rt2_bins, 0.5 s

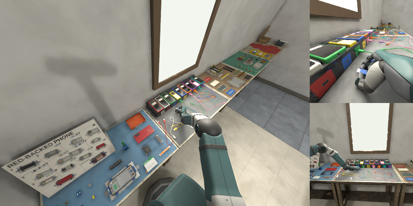R 536 579 1, -4 72 -70, 100 9 3, 3, tips 16 34 106, 19 58 109, 7 45 62. Base. Head 52 50. Camera -13 234 825, 40 51 -77, 79 -62 0

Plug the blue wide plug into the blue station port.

0 128 128 129 128 128 128 255 128 124 131 127 132 132 128 128 128 128 128 128 128 128
